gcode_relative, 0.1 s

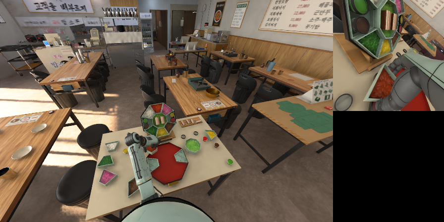R 601 132 905, 1 1 -100, 66 -75 0, 87, tips 21 5 149, 31 116 151, 8 107 149, -13 52 68. Base. Head 1 40. Camera 115 2 1684, 77 1 -64, 2 -100 0

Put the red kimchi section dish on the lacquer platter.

G91 G1 X7.0 Y-21.3 Z-1.1 A0.0 B0.1 C-6.0 S72.5
